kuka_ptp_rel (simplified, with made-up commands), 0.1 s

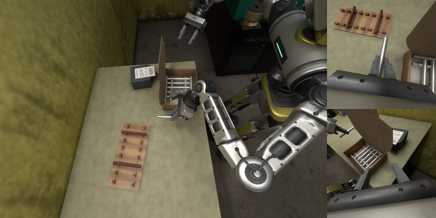R joints 76 82 -76 117 -69 43 -29, 454 -234 182, 46 64 -62, 81 -59 0, 60. L joints 74 47 -78 118 -134 93 65, 493 199 115, 54 17 -82, 2 -98 -19, 13. Torso joints 385. Base. Camera 462 485 723, 11 -47 -88, -99 -10 -7

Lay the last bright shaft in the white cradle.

L: PTP_REL {A1 -0.20, A2 -3.64, A3 0.02, A4 -0.44, A5 0.01, A6 1.63, A7 2.30}
L: GRIP(0.0)
